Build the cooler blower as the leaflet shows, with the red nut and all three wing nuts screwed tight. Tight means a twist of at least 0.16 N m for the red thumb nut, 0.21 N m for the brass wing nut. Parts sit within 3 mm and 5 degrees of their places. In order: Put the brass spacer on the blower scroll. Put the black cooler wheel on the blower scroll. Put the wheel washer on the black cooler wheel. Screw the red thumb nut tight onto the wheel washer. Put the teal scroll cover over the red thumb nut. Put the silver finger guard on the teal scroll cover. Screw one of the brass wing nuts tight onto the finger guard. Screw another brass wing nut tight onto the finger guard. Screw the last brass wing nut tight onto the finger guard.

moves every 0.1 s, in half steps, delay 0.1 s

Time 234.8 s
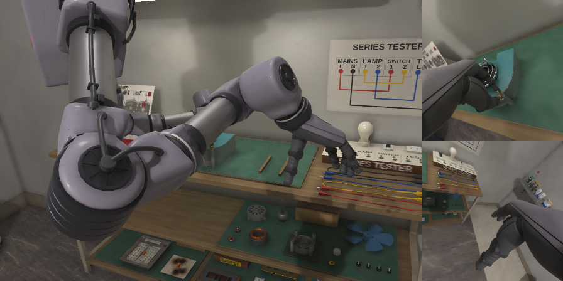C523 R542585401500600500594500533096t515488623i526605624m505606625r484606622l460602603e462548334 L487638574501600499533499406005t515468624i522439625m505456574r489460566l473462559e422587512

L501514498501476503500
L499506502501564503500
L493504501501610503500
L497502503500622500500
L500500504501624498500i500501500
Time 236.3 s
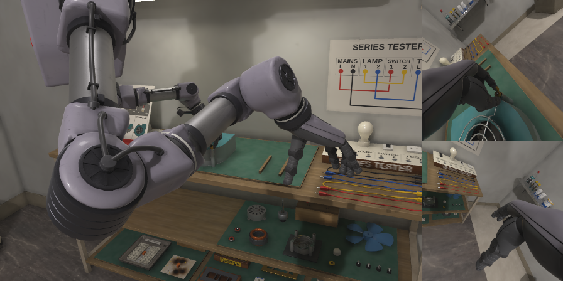C523 R542585401500600500594500533096t515488623i526605624m505606625r484606622l460602603e462548334 L488641575500600501426499568006t515468625i522439626m505456574r489460566l473462559e405575554

L502496495497606501500i500502499
L501490498497528501500
L499486502497436501500
L492484503499390502500i500499500
L495484502498378499500t500500499i500499501
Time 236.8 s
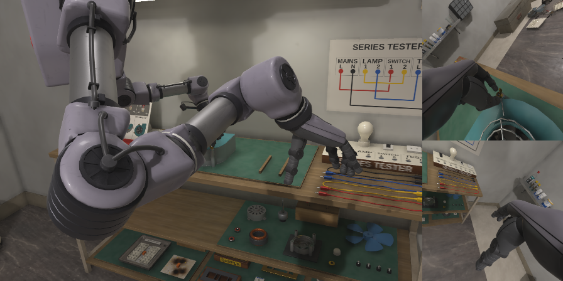C523 R542585401500600500594500533096t515488623i526605624m505606625r484606622l460602603e462548334 L488638576499600501427499568003t515467625i522441625m505456574r489460566l473462559e404575555

L498486499499374497500t500501500i500499501
L498490499499374497500
L497494497501376498500
L498498499501376498500
L498500499503376499500
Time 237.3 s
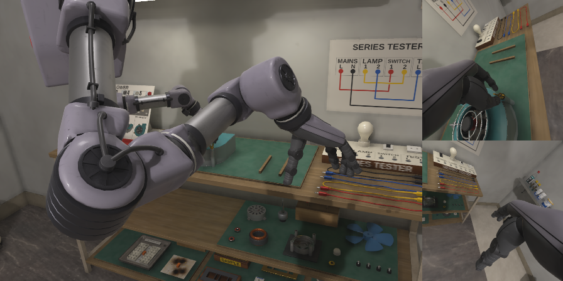C523 R542585401500600500594500533096t515488623i526605624m505606625r484606622l460602603e462548334 L487636575499600499406499466005t515468625i522440626m505456574r489460566l473462559e391581535

L498500499503374499500
L500500496504374502500
L498502495504374502500
L500504496504376502500
L502510496501378503500
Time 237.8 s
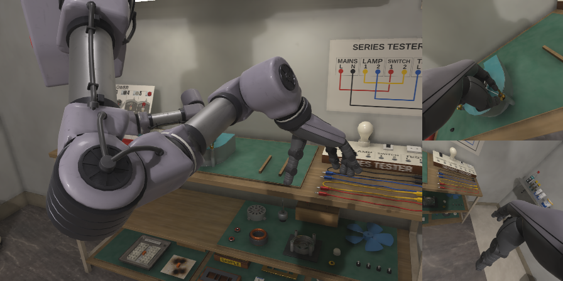C523 R542585401500600500594500533096t515488623i526605624m505606625r484606622l460602603e462548334 L486637575501600499489499401005t515468625i522440626m505456574r489460566l473462559e411587512

L503518497501376503500
L503520497501392503500
L501514498501474503500
L497506501501564503500
L494506499501612503500
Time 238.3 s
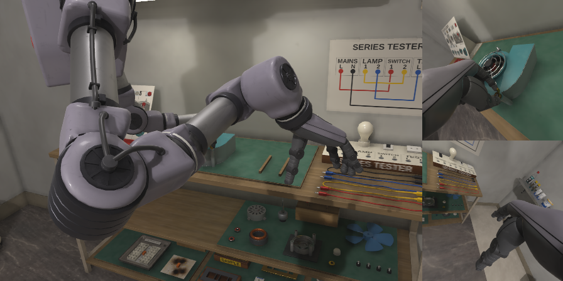C523 R542585401500600500594500533096t515488623i526605624m505606625r484606622l460602603e462548334 L487640575500600500533500405005t515468625i522439626m505456574r489460566l473462559e423587512

L498502504500624500500
L502500505500622500500
L500498504501624498500
L501498503501622498500
L503498503499624497500t499499499i500501499
